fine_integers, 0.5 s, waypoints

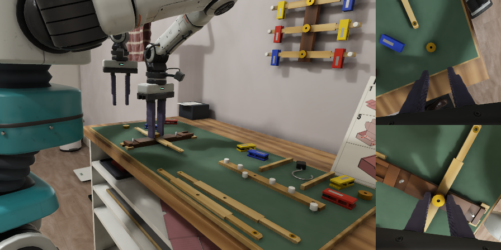R 415 -54 45, 0 0 -100, -100 -6 0, 33. L 469 209 112, 0 1 -100, -88 47 0, 38. Base. Camera -180 -663 279, 76 61 -23, 63 -78 4
41456,-5407,4508,-22909,21469,-31,3304,46876,20867,11204,-16104,26947,111,3830,0,0,0

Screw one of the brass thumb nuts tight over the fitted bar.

41447,-5428,4493,-30486,7551,-3,3303,46899,20857,11176,-16105,26946,112,3830,-21,0,0
